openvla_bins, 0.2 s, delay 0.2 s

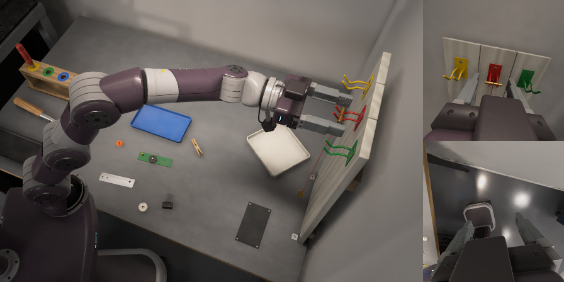R -40 510 702, 3 49 87, 2 87 -49, 94. L 250 -50 683, 93 30 -21, -37 82 -44, 62. Base. Camera 1081, -4 -49 -87

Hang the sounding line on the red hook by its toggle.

128 128 128 128 128 128 255 121 126 130 128 128 128 168 128 128 128
